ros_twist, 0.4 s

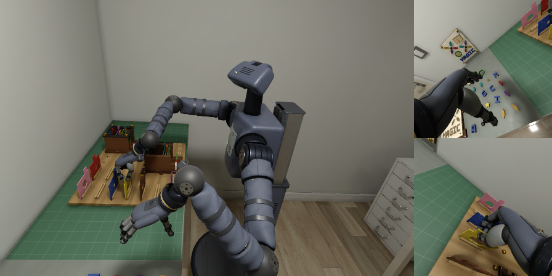R 584 70 128, 4 0 -100, 100 0 4, 0, tips 15 40 124, 23 53 125, 5 53 125, -10 40 59, -21 40 53. L 407 455 246, 0 0 -100, -100 0 0, 96, tips 15 12 123, 21 -106 124, 4 -106 125, -13 -107 122, -28 -104 102. Base. Camera 306 902 784, -7 -88 -46, -100 4 7

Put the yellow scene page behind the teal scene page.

right_twist: {linear: {x: -0.001, y: 0.000, z: 0.034}, angular: {x: 0.00, y: 0.00, z: 0.00}}
right_gripper: {position: 0.000}
right_thumb: {thumb_x: 0.000, thumb_y: 0.000, thumb_z: 0.000}
right_index: {index_x: 0.000, index_y: 0.000, index_z: 0.000}
right_middle: {middle_x: 0.000, middle_y: 0.000, middle_z: 0.000}
right_ring: {ring_x: 0.000, ring_y: 0.001, ring_z: -0.003}
right_little: {little_x: 0.000, little_y: 0.002, little_z: -0.002}
left_twist: {linear: {x: 0.000, y: 0.000, z: 0.000}, angular: {x: 0.00, y: 0.00, z: 0.00}}
left_gripper: {position: 0.096}
left_thumb: {thumb_x: 0.000, thumb_y: 0.000, thumb_z: 0.000}
left_index: {index_x: 0.000, index_y: 0.000, index_z: 0.000}
left_middle: {middle_x: 0.000, middle_y: 0.000, middle_z: 0.000}
left_ring: {ring_x: 0.000, ring_y: 0.000, ring_z: 0.000}
left_little: {little_x: 0.000, little_y: 0.000, little_z: 0.000}
cmd_vel: {linear: {x: 0.000, y: 0.000}, angular: {z: 0.000}}
